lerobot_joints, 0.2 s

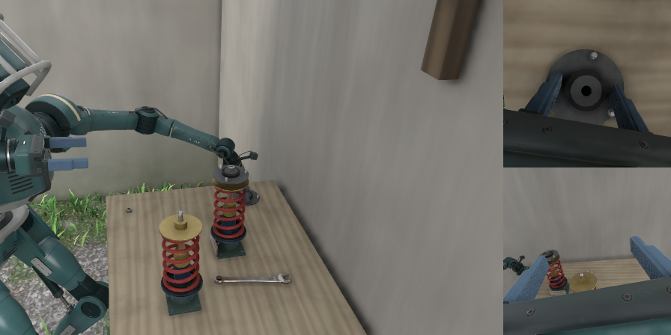R joints 66 62 -13 137 -108 66 32, 405 -183 517, 84 54 -7, 55 -83 11, 110. L joints 67 56 -80 53 -102 52 16, 599 533 19, 40 12 -91, 28 -96 0, 65. Torso joints 301. Base. Camera 946 -961 1005, -19 85 -49, 97 25 6
{"right_j1.pos": 66.5, "right_j2.pos": 62.0, "right_j3.pos": -13.0, "right_j4.pos": 137.0, "right_j5.pos": -107.7, "right_j6.pos": 66.3, "right_j7.pos": 31.8, "right_grip.pos": 100, "left_j1.pos": 67.2, "left_j2.pos": 55.6, "left_j3.pos": -79.5, "left_j4.pos": 53.1, "left_j5.pos": -102.1, "left_j6.pos": 51.9, "left_j7.pos": 16.1, "left_grip.pos": 59, "t1.pos": 301.4, "forward.pos": 0.0, "left.pos": 0.0, "turn_left.pos": 0.0}

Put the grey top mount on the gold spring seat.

{"right_j1.pos": 66.5, "right_j2.pos": 62.0, "right_j3.pos": -13.0, "right_j4.pos": 137.0, "right_j5.pos": -107.7, "right_j6.pos": 66.3, "right_j7.pos": 31.8, "right_grip.pos": 100, "left_j1.pos": 67.1, "left_j2.pos": 55.7, "left_j3.pos": -79.5, "left_j4.pos": 53.3, "left_j5.pos": -102.1, "left_j6.pos": 51.9, "left_j7.pos": 16.2, "left_grip.pos": 23, "t1.pos": 301.4, "forward.pos": 0.0, "left.pos": -0.1, "turn_left.pos": 0.0}
